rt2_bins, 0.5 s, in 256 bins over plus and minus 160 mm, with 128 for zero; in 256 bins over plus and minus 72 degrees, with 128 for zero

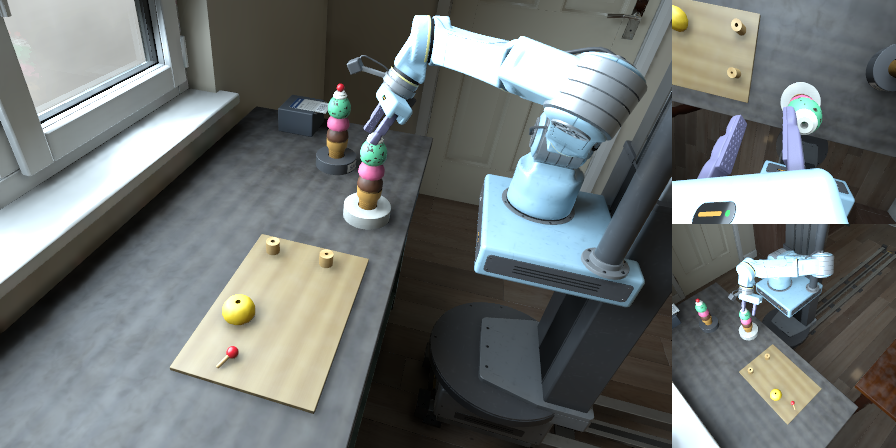R 454 168 996, 43 20 -88, 40 -92 -1, 45. Camera 302 1021 1398, 19 -78 -60, -96 -28 6

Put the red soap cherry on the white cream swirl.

0 148 211 98 130 125 144 114
